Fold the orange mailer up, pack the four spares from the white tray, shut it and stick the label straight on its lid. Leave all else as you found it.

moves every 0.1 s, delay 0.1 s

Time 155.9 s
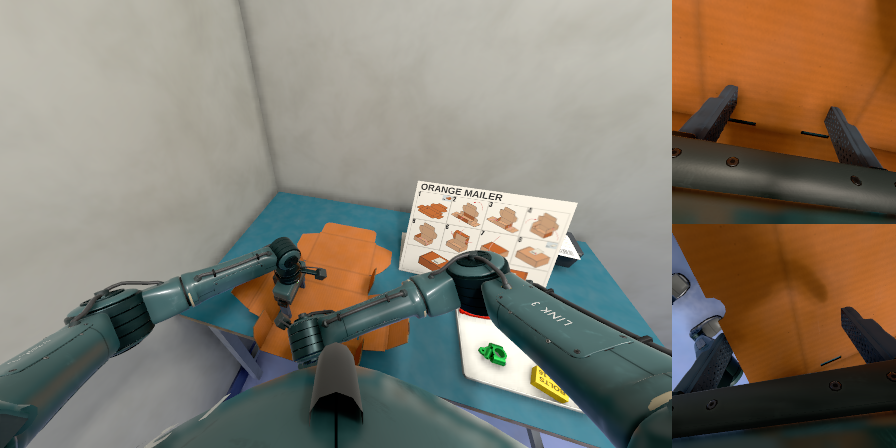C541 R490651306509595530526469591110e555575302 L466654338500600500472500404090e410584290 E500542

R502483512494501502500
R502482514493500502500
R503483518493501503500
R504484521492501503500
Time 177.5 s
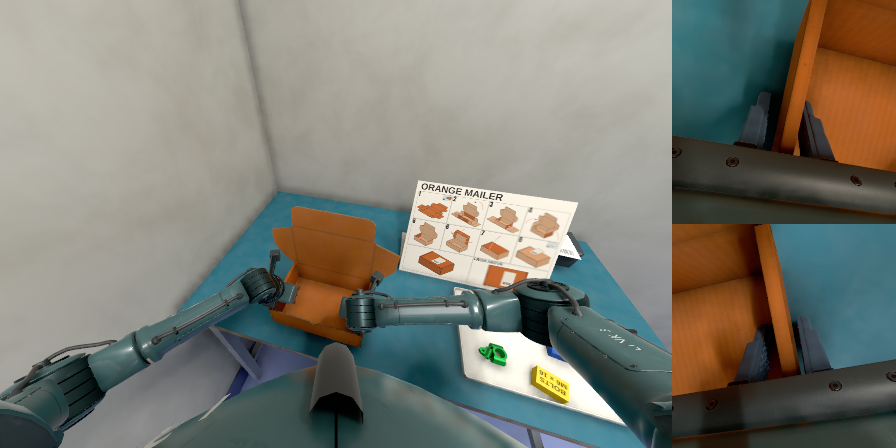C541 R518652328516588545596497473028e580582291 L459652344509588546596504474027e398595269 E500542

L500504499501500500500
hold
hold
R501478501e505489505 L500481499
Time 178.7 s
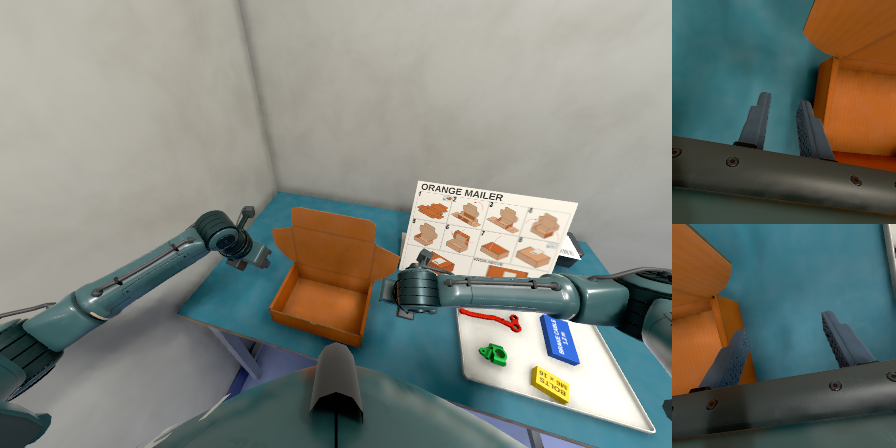C541 R542629322515590541595498470077e603567285 L442621350509593536592506461027e387580275 E500542

R562501487496503501500e544475453 L452480518491511505500
R562501486496502501500e538473451 L469488511494507503500
R562501485496503501500e532471450 L488495504
R562501486496503502500 L499500500
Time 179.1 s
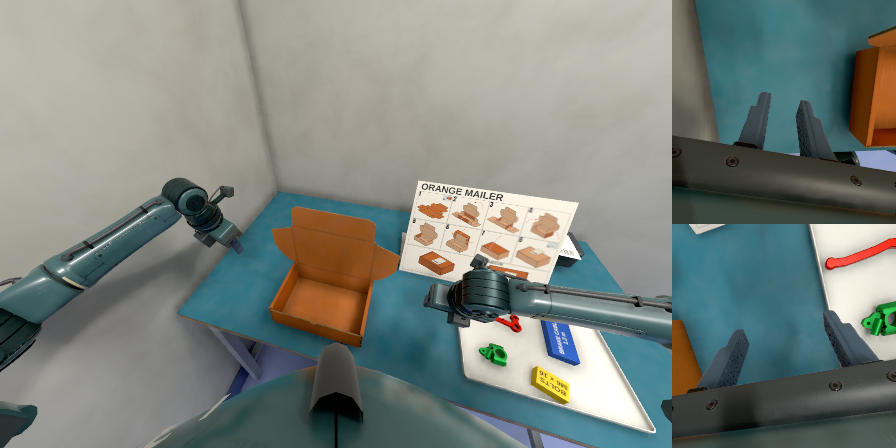C541 R567629316514593535594498467077e621557266 L426614356508597525586506449027e384571278 E500542

R561501486496503502500
R561501486496503502500
R560501486496502502500
R561500487496502502500
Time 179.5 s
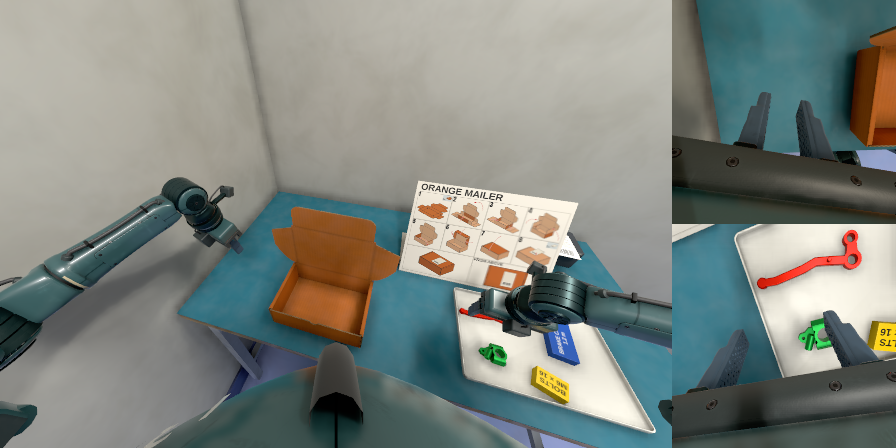C541 R593629310512595529593499462077e629545245 L426614356508597525586506449027e384571278 E500542

R561500487496503502500
R560501486495503501500
R560501486495503501500
R561500486496502502500
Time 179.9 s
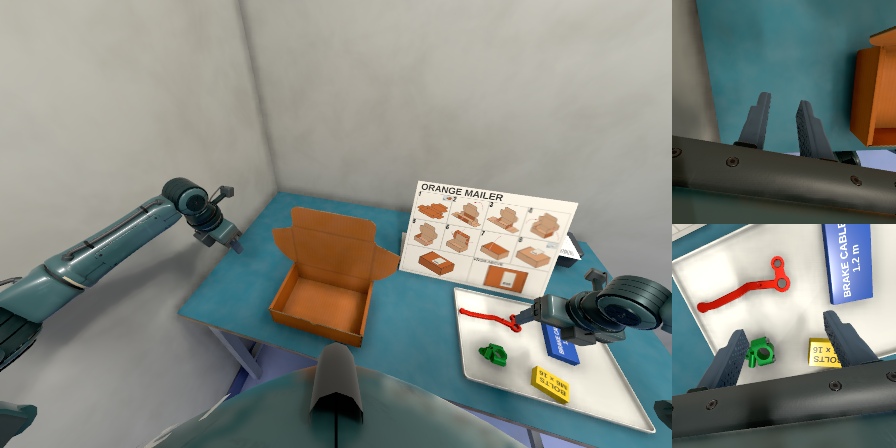C541 R618629304511597523591500459077e631537232 L426614356508597525586506449027e384571278 E500542

R557500487497502502500
R536500492498501501500
hold
R500500500
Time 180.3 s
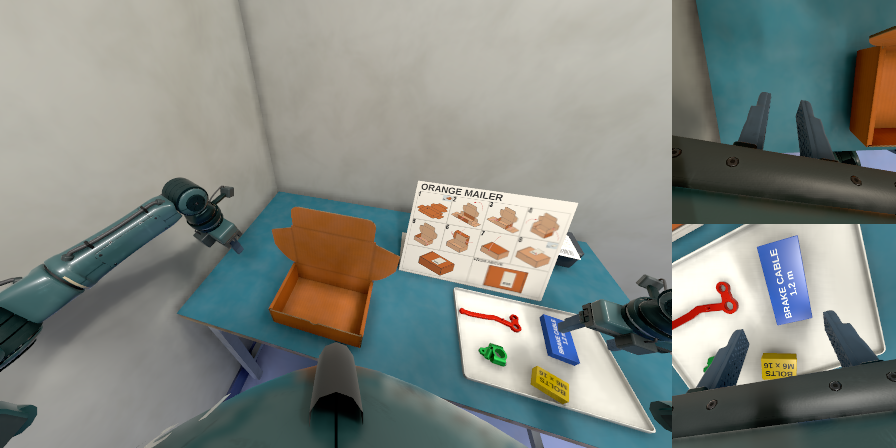C541 R637629299509598519590500457077e630533227 L426614356508597525586506449027e384571278 E500542

hold
hold
R500501500
R505511506
R514530517
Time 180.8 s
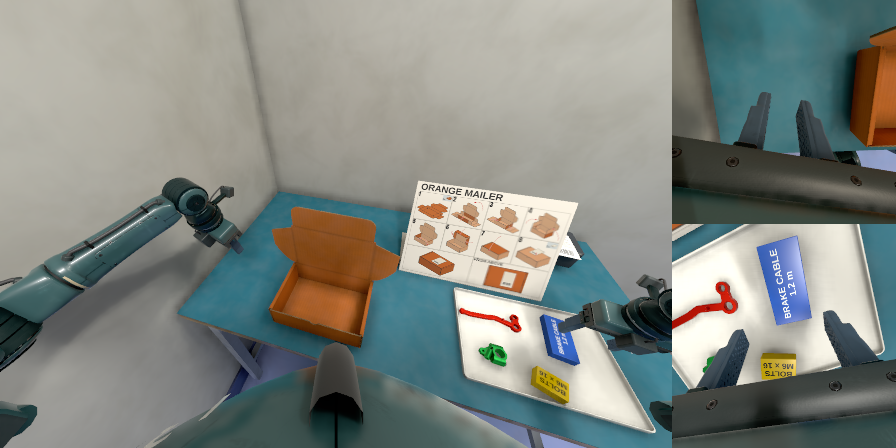C541 R637629299509598519590500457077e630534227 L426614356508597525586506449027e384571278 E500542

R517545522
R513551518
R507543511500500500497
R503528506
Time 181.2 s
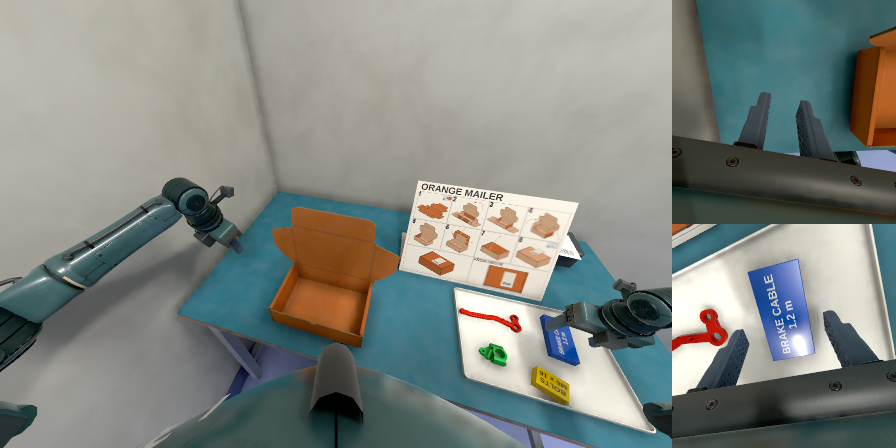C541 R642642306509598519590500457077e630543239 L426614356508597525586506449027e384571278 E500542

R502513503
R501505501500500500497
R500501500
R500500500500500500497
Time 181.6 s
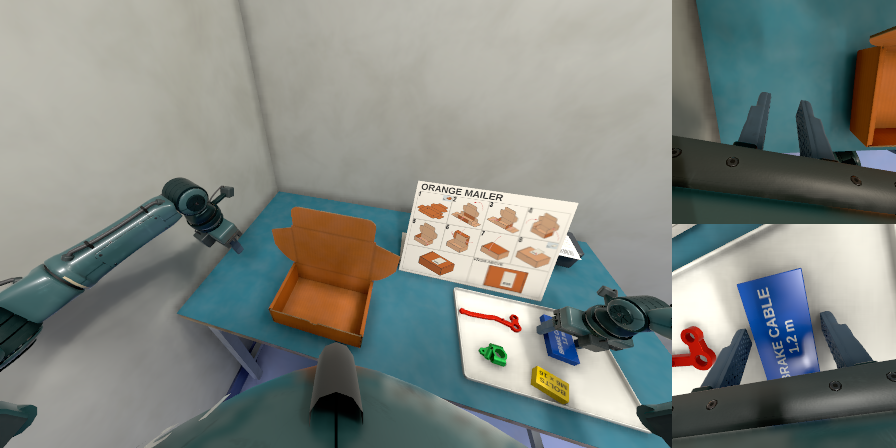C541 R644652308509598519590500457071e629548244 L426614356508597525586506449027e384571278 E500542

hold
R500500500500501500497
hold
R500500500500500500497
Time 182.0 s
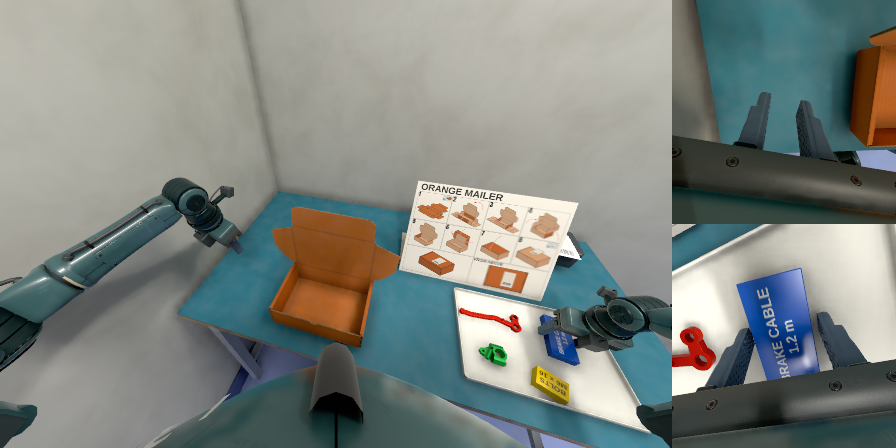C541 R644652308509598519590500456065e629548244 L426614356508597525586506449027e384571278 E500542

R500500500
R500500500500500500497
hold
R500500500500500500497
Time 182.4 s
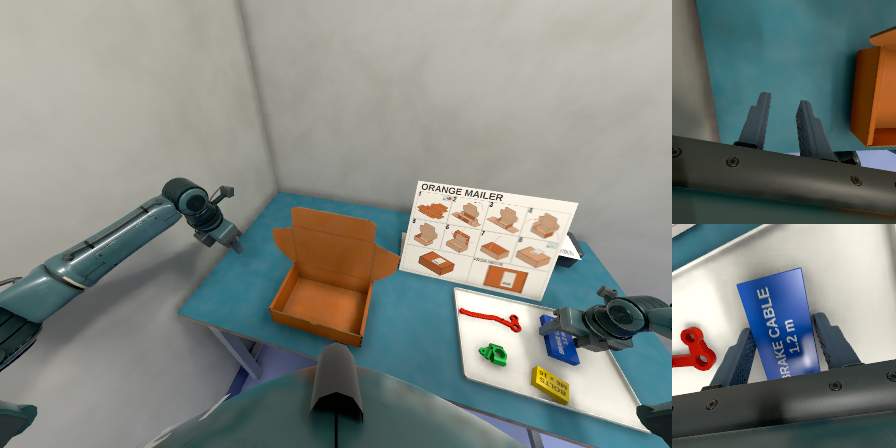C541 R644652308509598519590500456059e629548244 L426614356508597525586506449027e384571278 E500542

hold
R500500500500500500497
hold
R500500500500500500497
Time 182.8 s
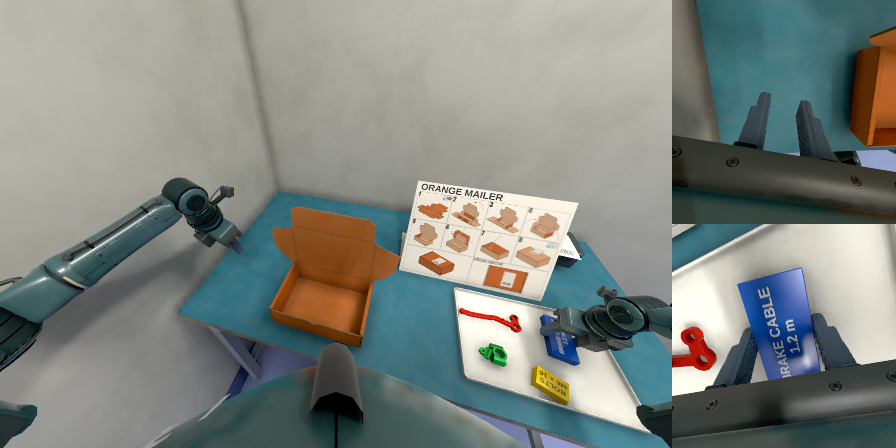C541 R644652308509598519590500456055e629548244 L426614356508597525586506449027e384571278 E500542

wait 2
R500497500
R500493500
R500483500
R500471500
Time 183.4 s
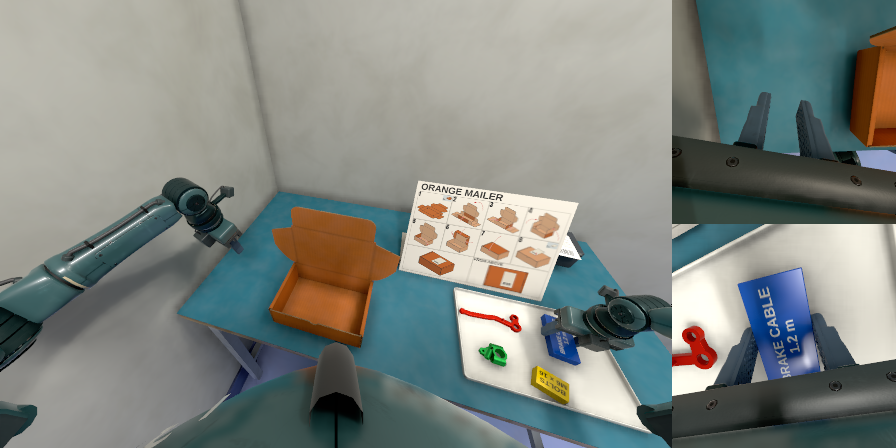C541 R644651308509598519590500456054e629547243 L426614356508597525586506449027e384571278 E500542

R501471500
R500484500
hold
hold
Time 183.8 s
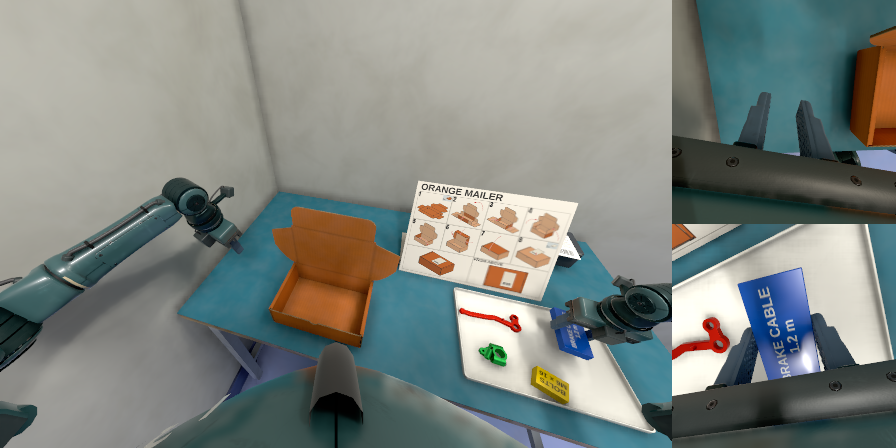C541 R644642308509598519590500456054e630543239 L426614356508597525586506449027e384571278 E500542

hold
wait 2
R500500499
hold
hold
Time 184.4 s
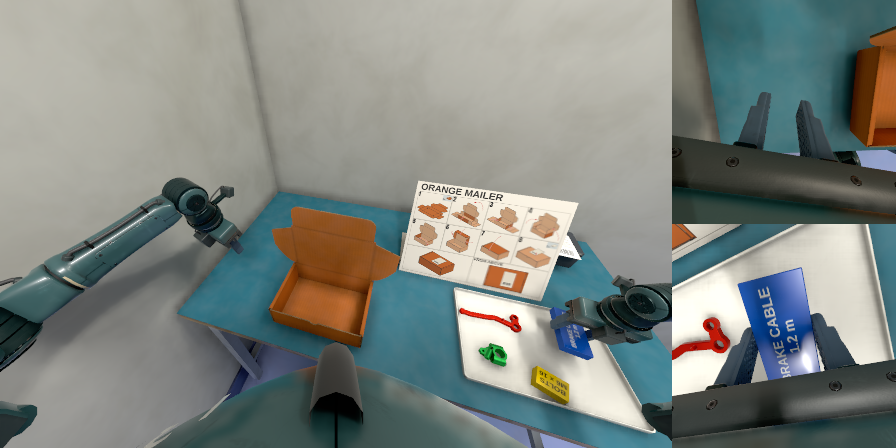C541 R644642308509598519590500456054e630543239 L426614356508597525586506449027e384571278 E500542

hold
R487478501
R472459502500499500500
R455462502
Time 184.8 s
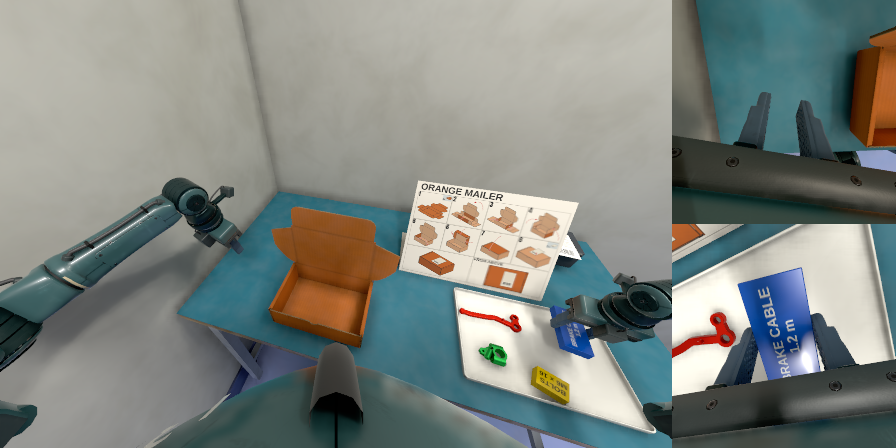C541 R640636308509598519590501456054e630541237 L426614356508597525586506449027e383571278 E500542

R444481500500498499500
R437493499500498500500
R435496498500498500500
R435497498500498500500
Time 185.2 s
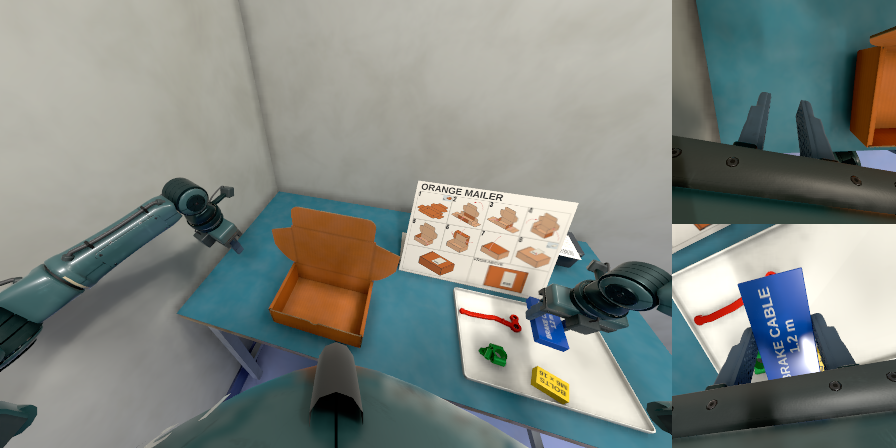C541 R617629308509598519591500459054e631538235 L426614356508597525586506449027e384571278 E500542

R436497499500498500500
R436497499500498501500e496515529
R436497499500498501500e494515533
R436496499500498500500e490519539
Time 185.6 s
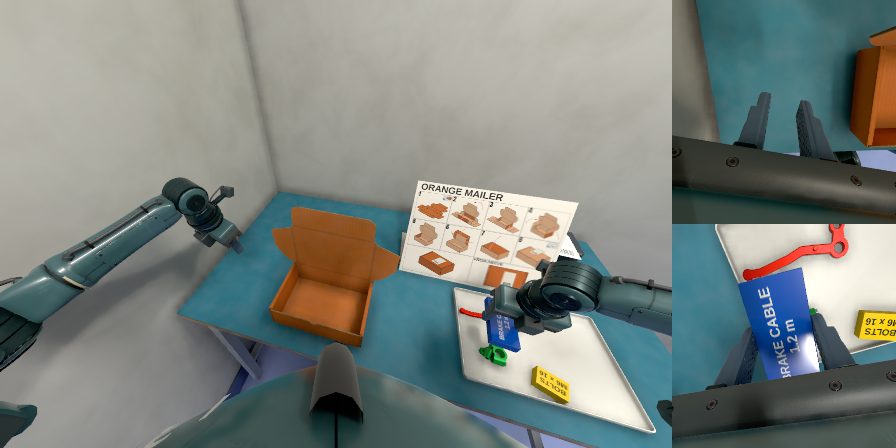C541 R590627308508598519592500461054e630544243 L426614356508597525586506449027e384571278 E500542

R434498498500498501500e485522544
R436498500500498501500
R436498502500498501500
R435499506500498500500
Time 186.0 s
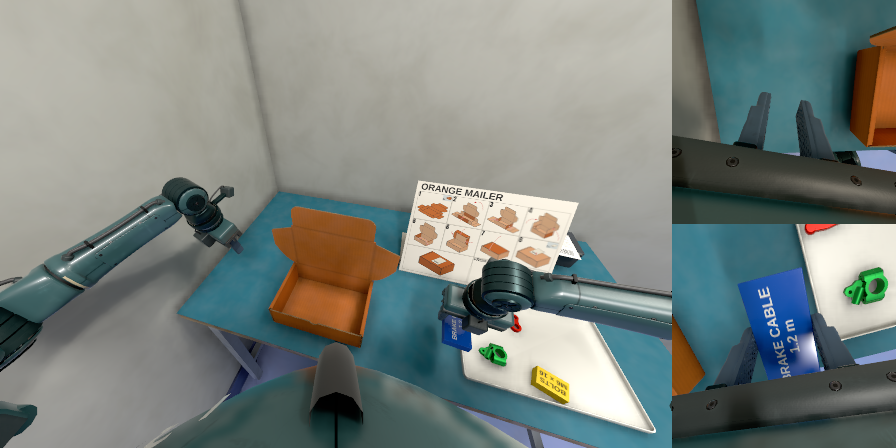C541 R563626308507598519593500464054e624552261 L426614356508597525586506449027e384571278 E500542

R436500511500498500500
R437501516500498500500e452520551
R439502519500497501500e449515545
R440503523e447513539
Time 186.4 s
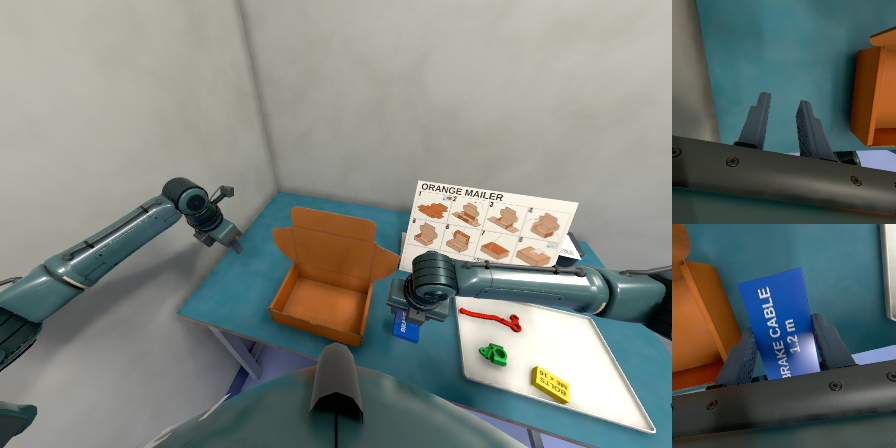C541 R536627314507598520594500467054e607563283 L426614356508597525586506449027e384571278 E500542

R441503526500498501500
R442503528500498500500
R444506528500497500500
R454517523
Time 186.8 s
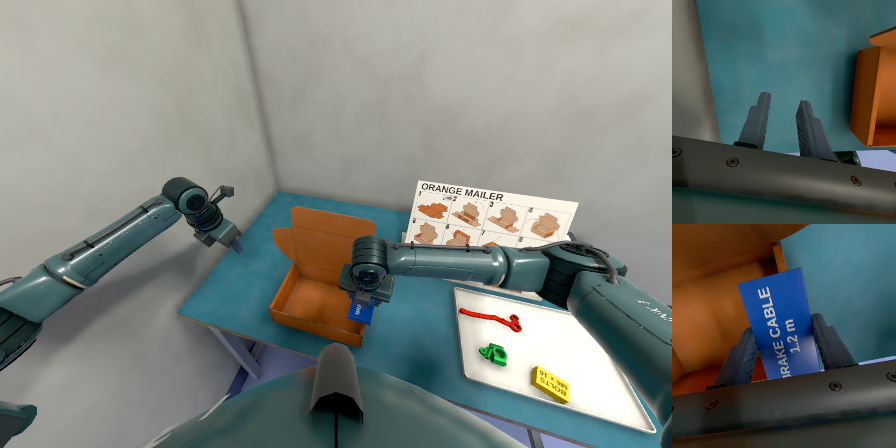C541 R512628325507598519595500470054e585568298 L426614356508597525586506449027e384571278 E500542

R466530517
R482541509e477515498
R494546503501499501500e488516494
R501541500
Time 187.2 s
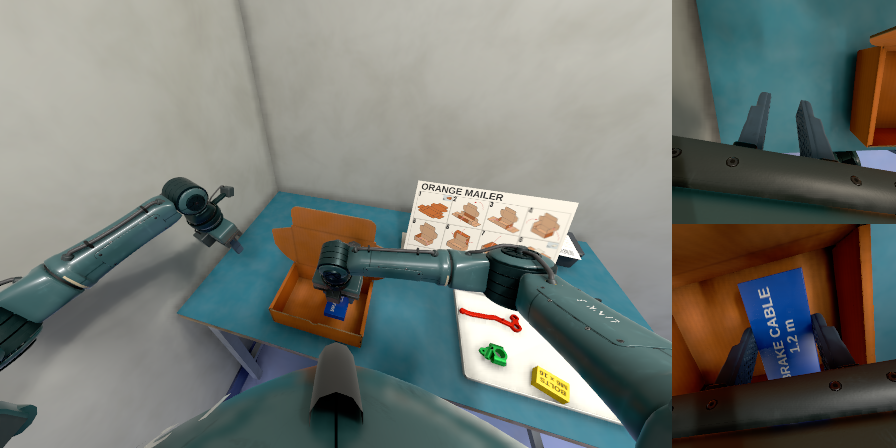C541 R500641332507598519596499471054e568573301 L426614356508597525586506449027e384571278 E500542

R502530499500500500515
R501515500500500500500
hold
R500501500
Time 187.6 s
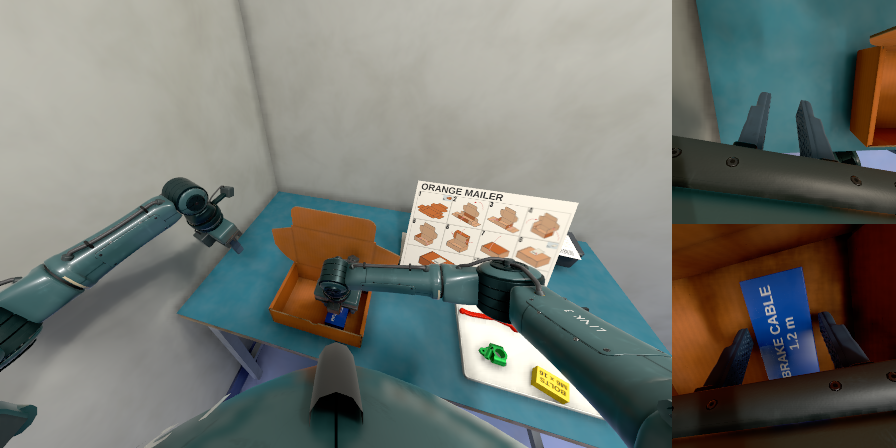C541 R500652331506598520596500471069e566578298 L426614356508597525586506449027e384571278 E500542

hold
hold
hold
R500474500
R502449499500500500514
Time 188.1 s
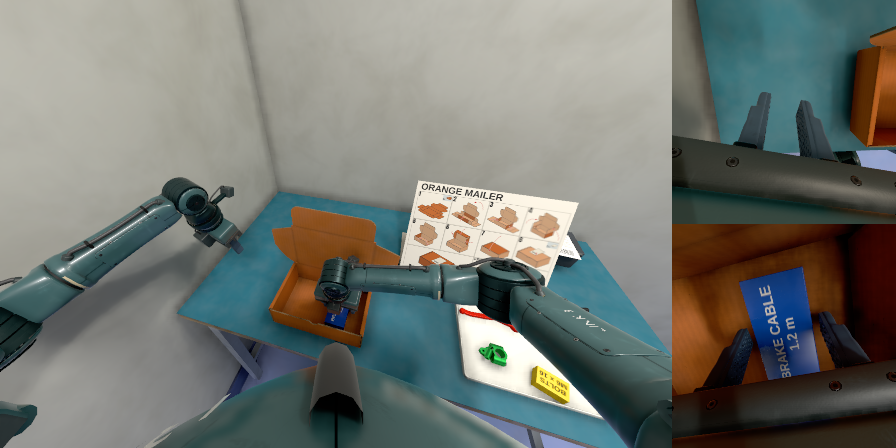C541 R500652331506598520596500471069e566578298 L426614356508597525586506449027e384571278 E500542

R511441497500501500500e520474509
R523452491499502500500e528477504
R539471484498504501500e541485494
R552489478497505501500e552493483
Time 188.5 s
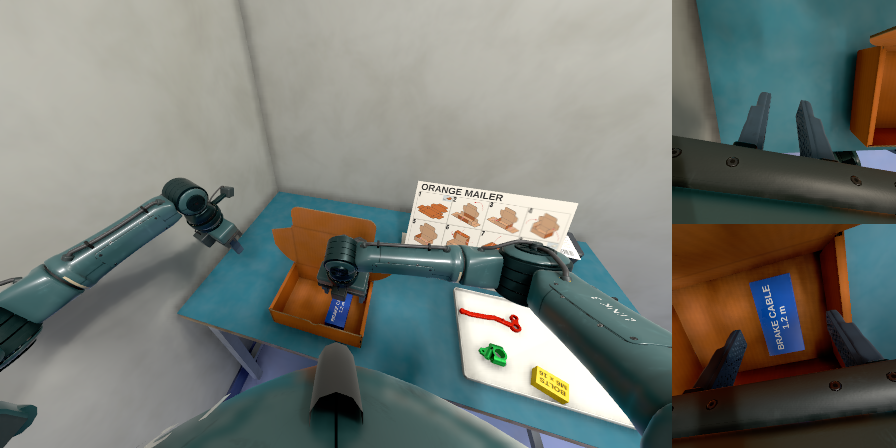C541 R505632330506598520595500470083e574570301 L426614356508597525586506449027e384571278 E500542

R559499475497506501500e557495474
R559500474497506501500e555493469
R559500474496506501500e553489465
R559501473496506500500e551486461
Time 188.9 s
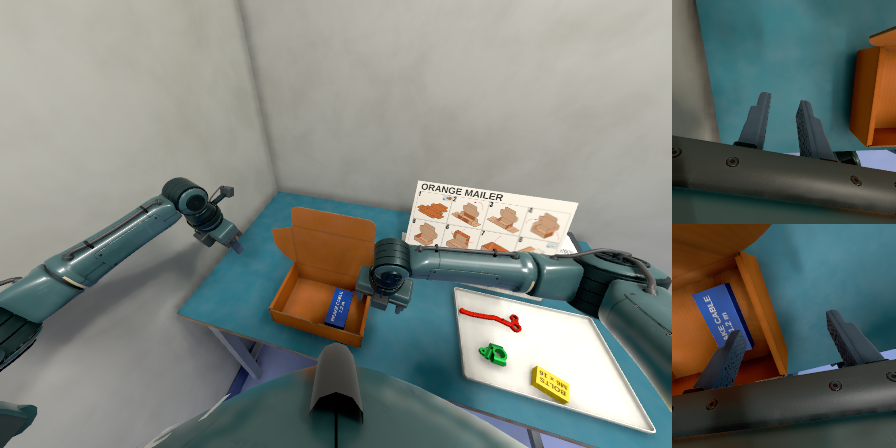C541 R527629319505599516593501463083e596567291 L426614356508597525586506449027e384571278 E500542

R559501474497506500500
R558500474497506501500
R559500474497506501500
R558500474497506501500
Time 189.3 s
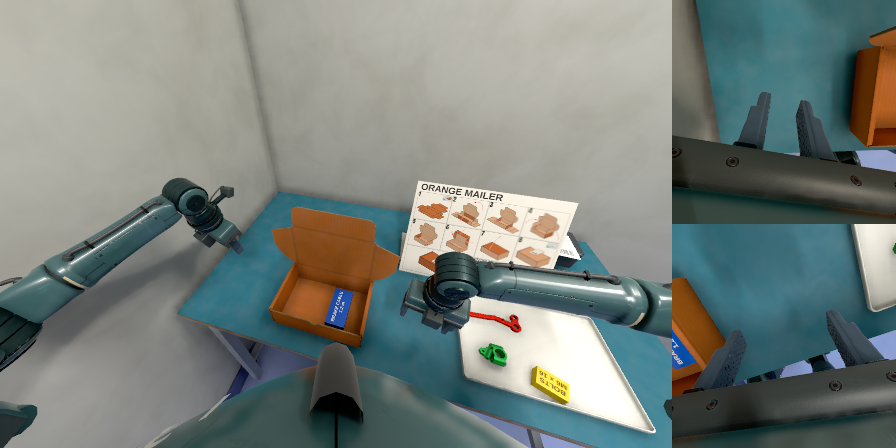C541 R551629308505599511589501455083e616560273 L426614356508597525586506449027e384571278 E500542

R558500475497506501500
R558500475497506501500
R558500474497506501500
R559500474497506501500
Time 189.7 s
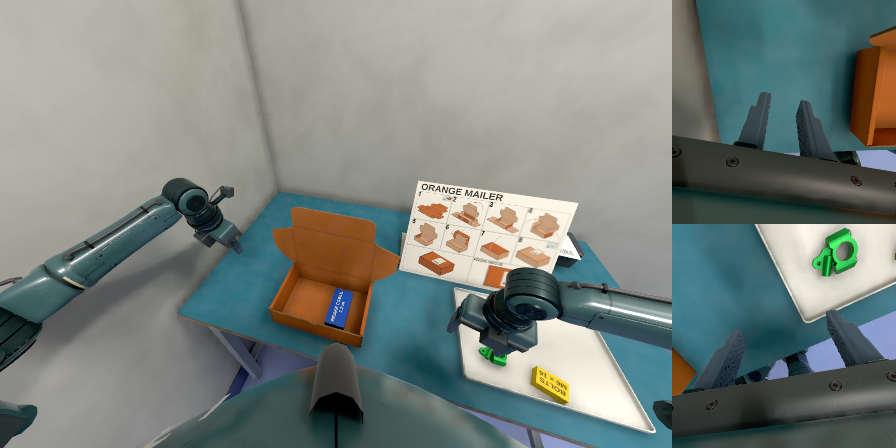C541 R575629297503600507585501448083e628548249 L426614356508597525586506449027e384571278 E500542

R558500475497506502500
R558500474497506502500
R558500474497506501500e497476461
R554500476497505501500
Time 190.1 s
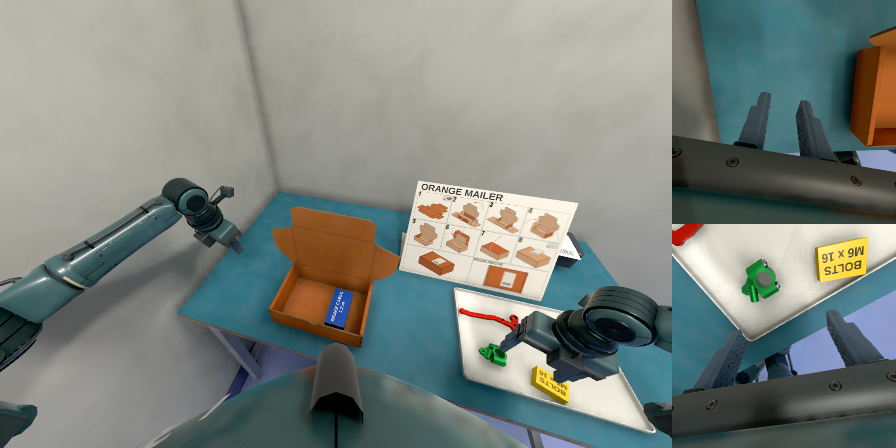C541 R600628286501600503580501440083e630534229 L426614356508597525586506449027e384571278 E500542

R534500486498503501500
R513500495
hold
hold
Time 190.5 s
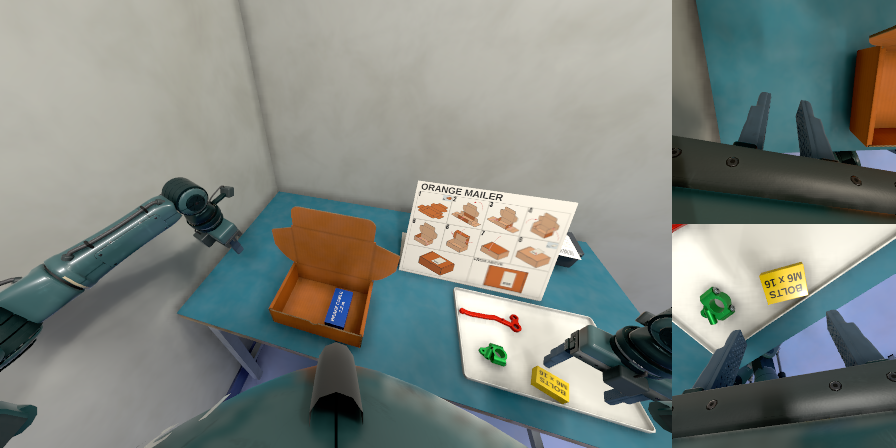C541 R614628279499600500577501436083e629529220 L426614356508597525586506449027e384571278 E500542

R507522506500498500500
R514544511500496500500
R513554509500496500500
R506549505500498500497
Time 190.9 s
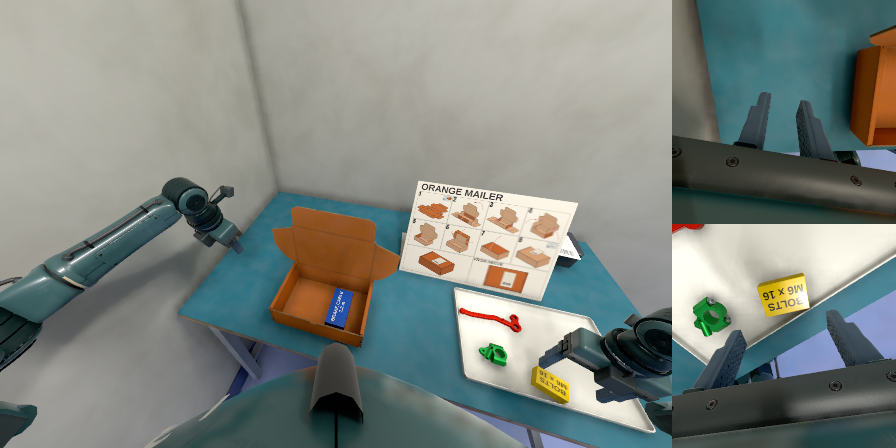C541 R618637281499600500579500438083e630533226 L426614356508597525586506449027e384571279 E500542

R501535501
R500520500
R500508500
hold
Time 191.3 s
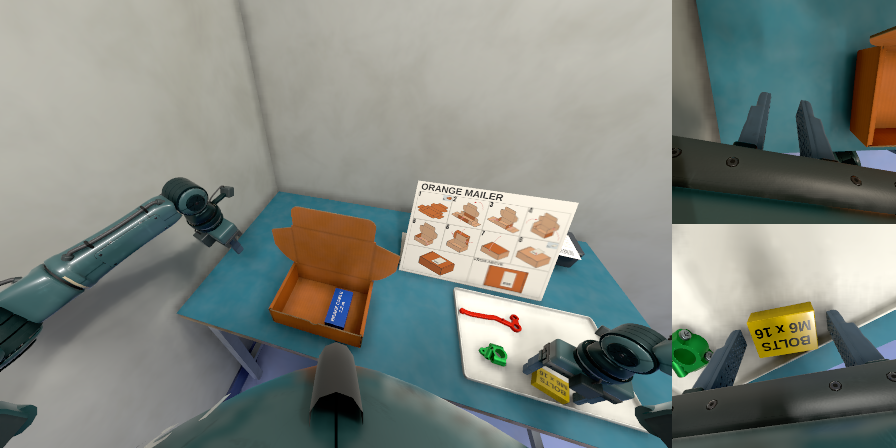C541 R619652282499600500580500440083e631541235 L426614356508597525586506449027e384571278 E500542

R500500500500500500497
hold
R501500500500500500497
hold
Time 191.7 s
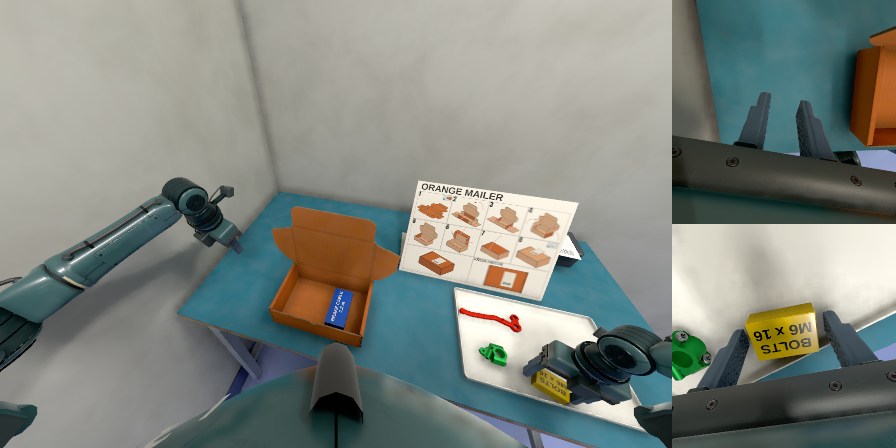C541 R619653282500600500580500440077e631541235 L426614356508597525586506449027e384571278 E500542

R500500500500500500497
hold
R500499500500500500497
hold
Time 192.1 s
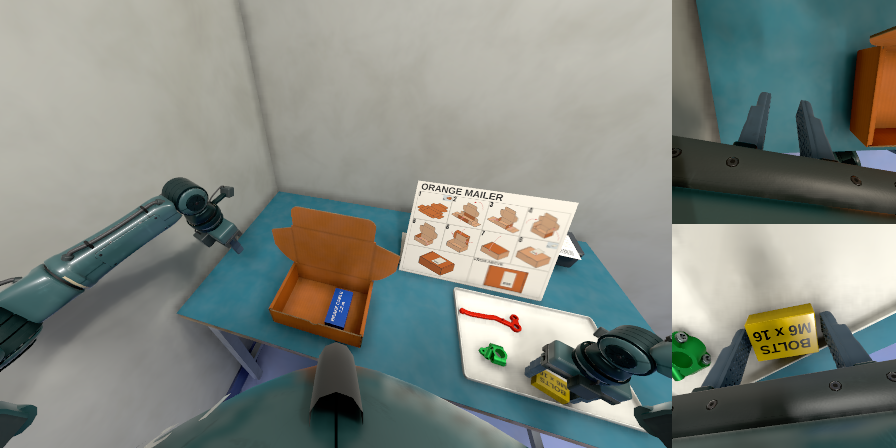C541 R619653282500600500580500440071e631541235 L426614356508597525586506449027e384571278 E500542

R500500501500500500497
hold
R500500500500500500497
hold
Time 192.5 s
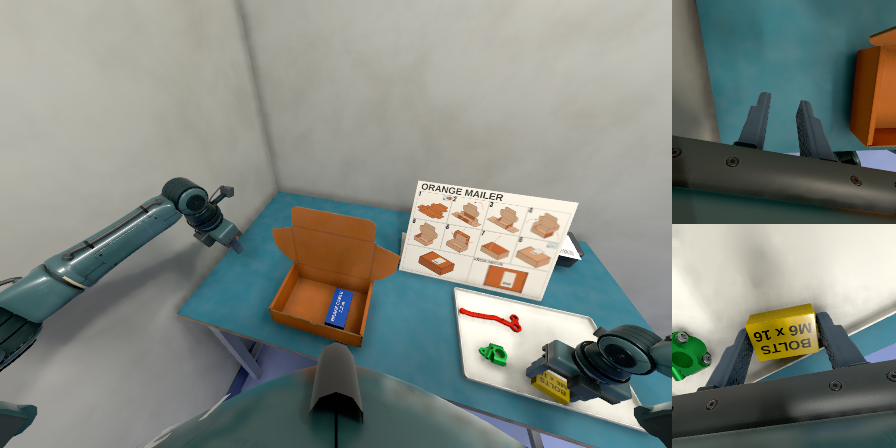C541 R619653283500600500580500440065e631541235 L426614356508597525586506449027e384571278 E500542

R500500500500500500497
hold
R500500500500500500497
hold
hold
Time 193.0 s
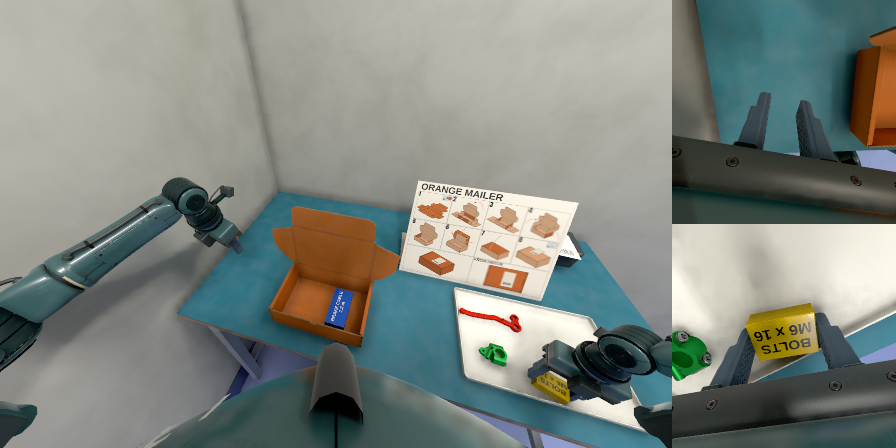C541 R619653283500600500580500440059e631541235 L426614356508597525586506449027e384571278 E500542

R500499500
R500495500
R500489500
R500477500
R500470500
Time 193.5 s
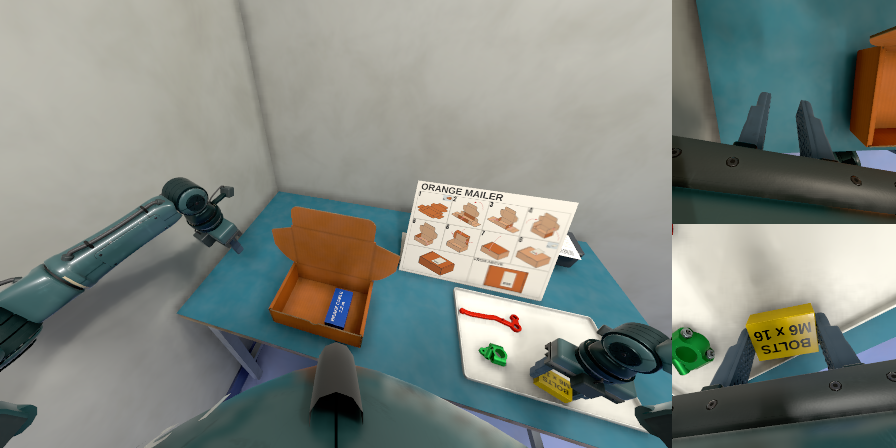C541 R619650282500600500580500440059e631540234 L426614356508597525586506449027e384571278 E500542

R500477500
R500491500
hold
hold
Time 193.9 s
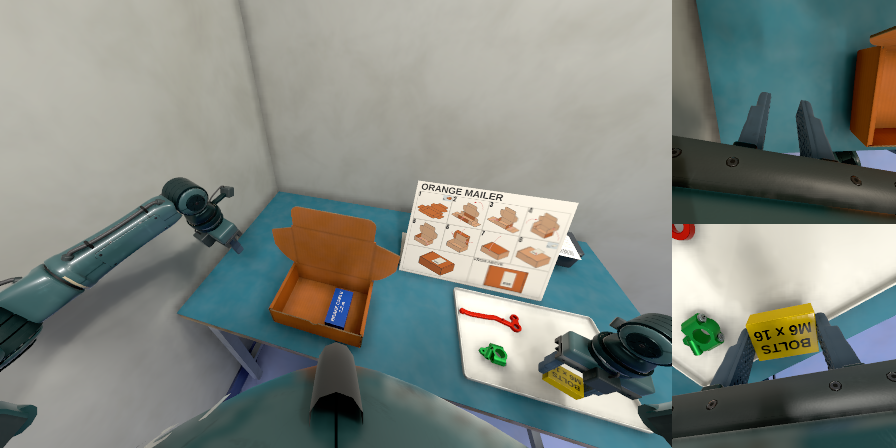C541 R619642283500600500580500440059e631536230 L426614356508597525586506449027e384571278 E500542

R488478504
R474458508500499499500
R457463513500497499500
R445482517500496500500
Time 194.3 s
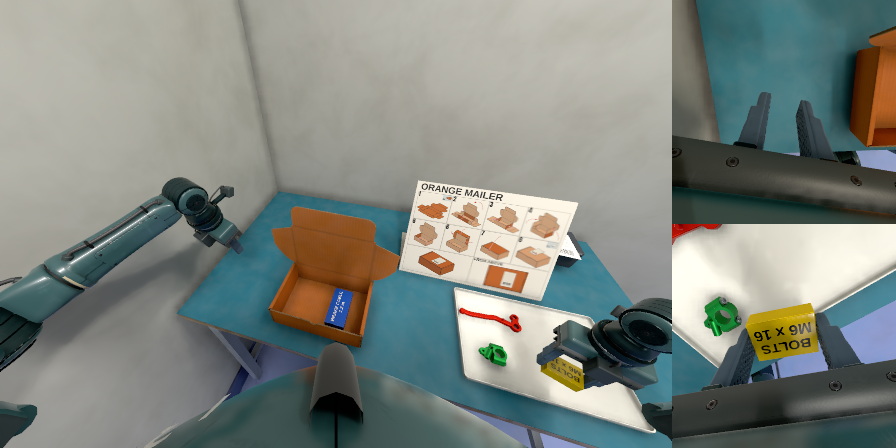C541 R612632285500600500580500441059e630533227 L426614356508597525586506449027e384571278 E500542

R438496519500496501500
R436499520500496500500
R437499519500495500500
R437499519501495500500e489528551
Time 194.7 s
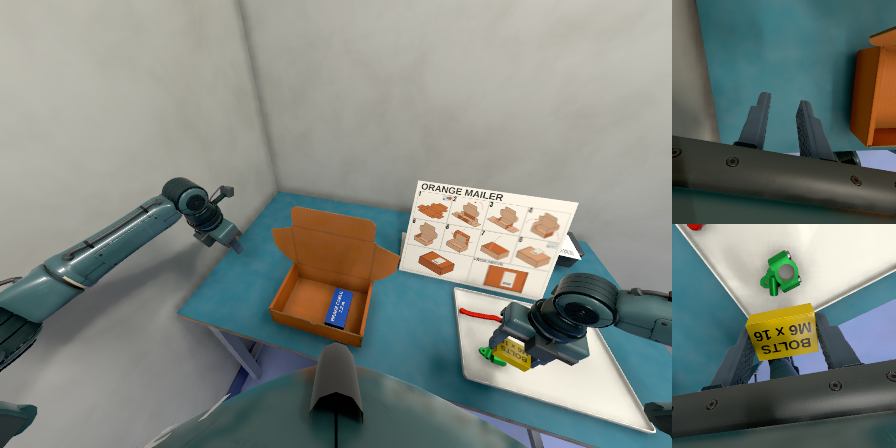C541 R587629293500600500584500446059e630542239 L426614356508597525586506449027e384571278 E500542

R438500519501495501500
R437500520500495501500
R438500519500496501500
R438499519500496500500
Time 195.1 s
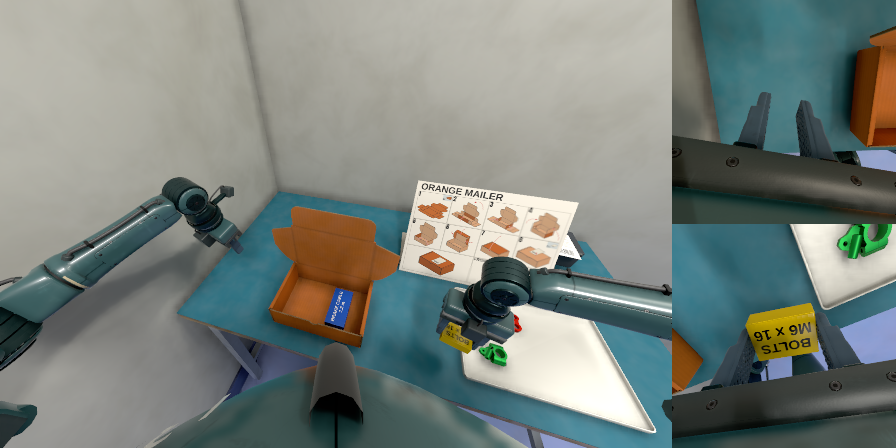C541 R561629301500600500588500452059e624554261 L426614356508597525586506449027e384571278 E500542

R436499519500495500500
R436499520500495500500e453519550
R437500519500496501500e449514545
R438500518500496501500
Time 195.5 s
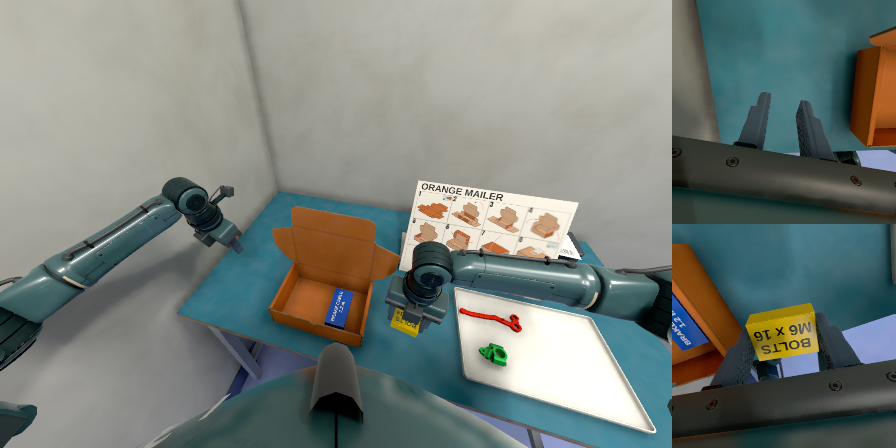C541 R535629310500600500591500458059e607564283 L426614356508597525586506449027e384571278 E500542

R437500518501495501500
R437499519501495500500
R437499519500495500500
R437499519500495501500
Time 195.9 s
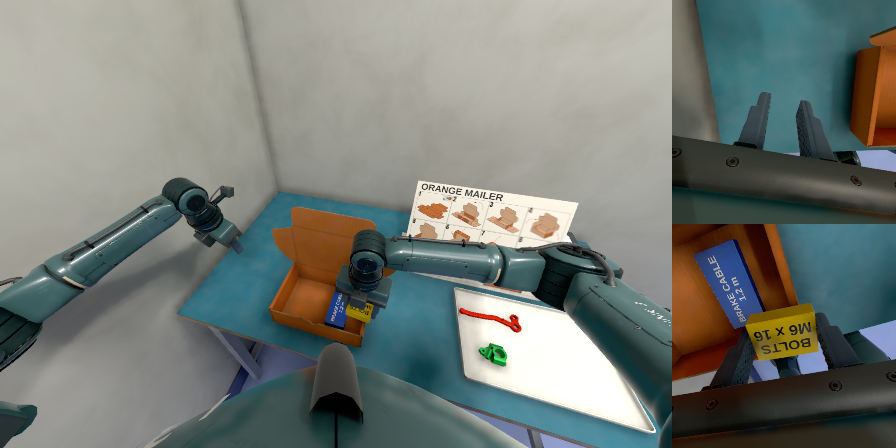C541 R509629318500600500593500464059e584569298 L426614356508597525586506449027e384571278 E500542

R436499519501495501500e437497516
R439502518501496501500
R450513515500496500500
R465527511
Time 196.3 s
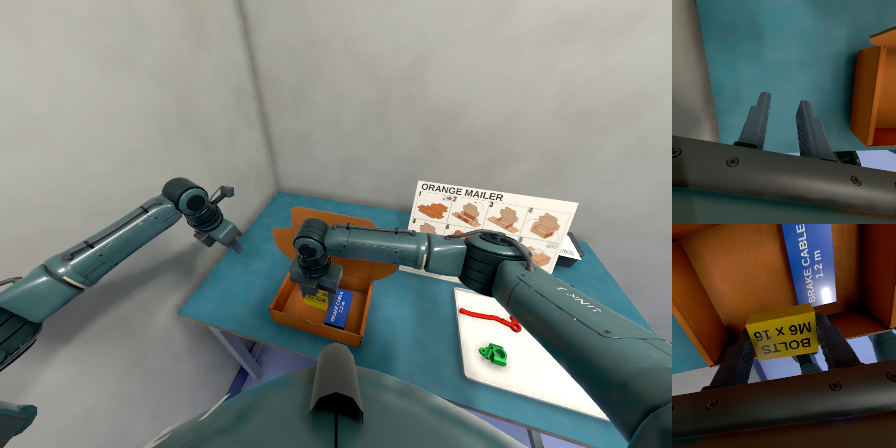C541 R483630326500600500595500470059e558569304 L426614356508597525586506449027e384571278 E500542

R482541506
R494548502501499501500
R500542500
R502530500501500501515
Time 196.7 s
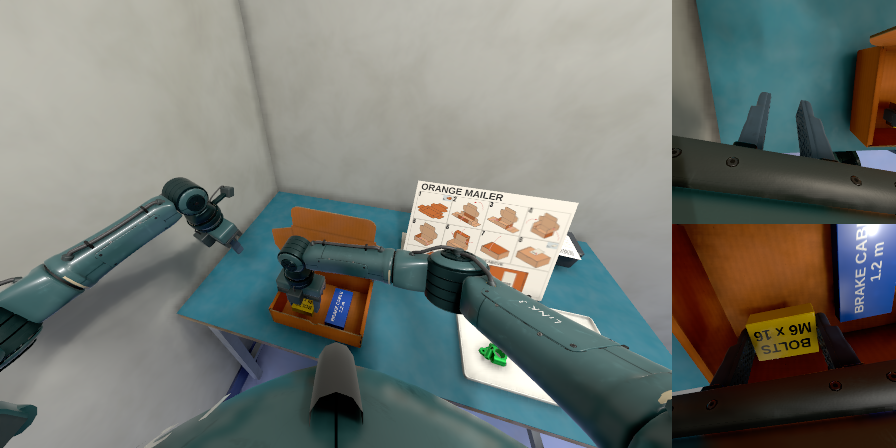C541 R476647329500600500596500472059e544575301 L426614356508597525586506449027e384571278 E500542

R501516500500500500500
R501506500500500500500
hold
hold
